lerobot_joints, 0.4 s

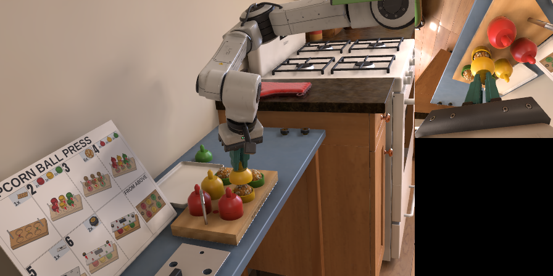R joints 25 85 -106 113 -114 96 -37, 706 125 133, 23 -30 -93, 79 61 0, 13. Torso joints 492. Base. Camera 388 1077 598, 36 -86 -36, -93 -33 -14
{"j1.pos": 25.2, "j2.pos": 85.3, "j3.pos": -105.5, "j4.pos": 113.1, "j5.pos": -114.1, "j6.pos": 95.5, "j7.pos": -36.9, "grip.pos": 14, "t1.pos": 491.7, "forward.pos": 0.0, "left.pos": 0.0, "turn_left.pos": 0.0}

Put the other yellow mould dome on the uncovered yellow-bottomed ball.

{"j1.pos": 25.1, "j2.pos": 85.2, "j3.pos": -105.6, "j4.pos": 113.0, "j5.pos": -114.3, "j6.pos": 95.4, "j7.pos": -36.9, "grip.pos": 0, "t1.pos": 491.7, "forward.pos": 0.0, "left.pos": 0.0, "turn_left.pos": 0.0}
